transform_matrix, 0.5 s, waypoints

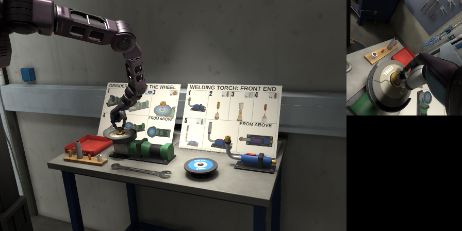R 406 -315 128, 0 0 -100, 17 99 0, 8, tips 13 24 104, 13 54 105, 5 37 60, -8 34 53, -18 33 48. Base. Camera -853 -672 550, 95 9 -29, 7 -99 -7
matrix: -0.986 0.167 0.000 0.406 0.167 0.986 0.004 -0.315 0.001 0.004 -1.000 0.128; gripper: 0.008; thumb: 0.013 0.024 0.104; index: 0.013 0.054 0.105; middle: 0.005 0.037 0.060; ring: -0.008 0.034 0.053; little: -0.018 0.033 0.048
base: 0.000 0.000 0.000

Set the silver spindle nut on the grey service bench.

matrix: -0.979 0.205 0.002 0.405 0.205 0.979 0.003 -0.319 -0.001 0.004 -1.000 0.152; gripper: 0.000; thumb: 0.014 0.036 0.101; index: 0.014 0.043 0.102; middle: 0.006 0.037 0.055; ring: -0.008 0.033 0.050; little: -0.017 0.033 0.046
